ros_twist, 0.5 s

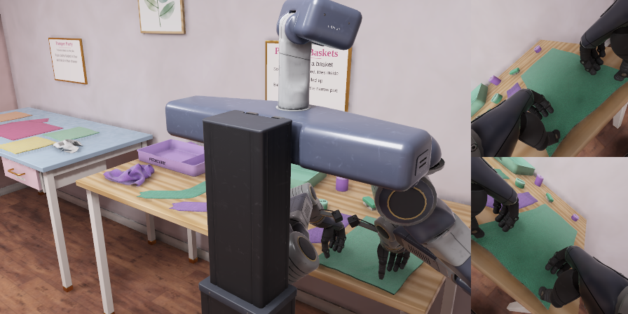R 389 -84 47, -2 7 -100, 99 17 -1, 34, tips 15 22 125, 21 71 125, 4 71 125, -12 72 122, -27 74 109. L 389 78 47, -1 -7 -100, -98 17 0, 34, tips 15 -22 125, 21 -71 125, 4 -71 125, -12 -72 122, -27 -74 109. Base. Camera -668 -458 751, 71 62 -32, 65 -76 -2

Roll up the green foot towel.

right_twist: {linear: {x: -0.002, y: -0.001, z: -0.025}, angular: {x: 0.01, y: -0.01, z: -0.02}}
right_gripper: {position: 0.034}
right_thumb: {thumb_x: 0.000, thumb_y: 0.000, thumb_z: 0.000}
right_index: {index_x: 0.000, index_y: 0.000, index_z: 0.000}
right_middle: {middle_x: 0.000, middle_y: 0.000, middle_z: 0.000}
right_ring: {ring_x: 0.000, ring_y: 0.000, ring_z: 0.000}
right_little: {little_x: 0.000, little_y: 0.000, little_z: 0.000}
left_twist: {linear: {x: -0.001, y: -0.001, z: -0.025}, angular: {x: 0.01, y: 0.01, z: -0.02}}
left_gripper: {position: 0.035}
left_thumb: {thumb_x: 0.000, thumb_y: 0.000, thumb_z: 0.000}
left_index: {index_x: 0.000, index_y: 0.000, index_z: 0.000}
left_middle: {middle_x: 0.000, middle_y: 0.000, middle_z: 0.000}
left_ring: {ring_x: 0.000, ring_y: 0.000, ring_z: 0.000}
left_little: {little_x: 0.000, little_y: 0.000, little_z: 0.000}
cmd_vel: {linear: {x: 0.000, y: 0.000}, angular: {z: 0.000}}
